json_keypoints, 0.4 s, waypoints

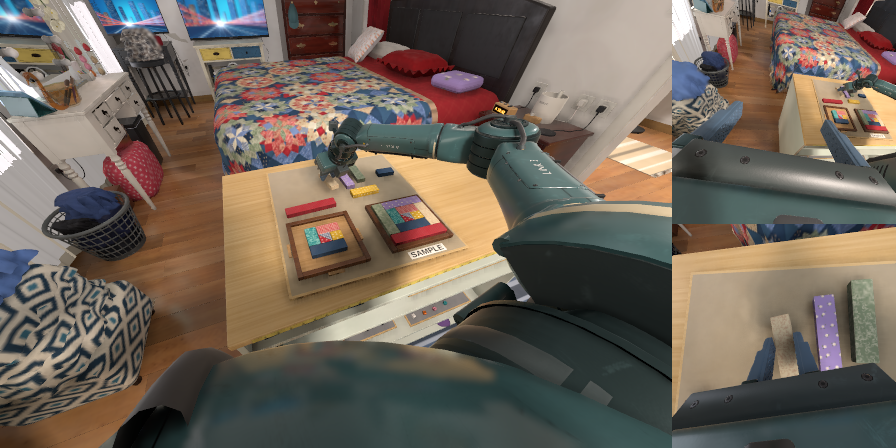R 647 -325 848, 55 1 -84, 1 -100 0, 27. L 223 295 1209, 85 -29 -45, -33 -94 -1, 110. Base. Head -30 46. Camera 100 -40 1258, 60 -35 -72, -50 -87 0
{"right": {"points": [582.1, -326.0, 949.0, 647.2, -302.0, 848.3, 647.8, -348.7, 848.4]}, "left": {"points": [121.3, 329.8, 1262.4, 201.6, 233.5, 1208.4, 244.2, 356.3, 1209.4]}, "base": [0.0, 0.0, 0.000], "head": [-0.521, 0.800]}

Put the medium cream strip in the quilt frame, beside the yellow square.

{"right": {"points": [519.0, -304.4, 977.6, 584.5, -297.8, 876.8, 583.5, -317.8, 876.8]}, "left": {"points": [120.9, 329.9, 1262.3, 201.2, 233.7, 1208.4, 243.8, 356.5, 1209.4]}, "base": [-0.1, -0.1, 0.000], "head": [-0.520, 0.800]}
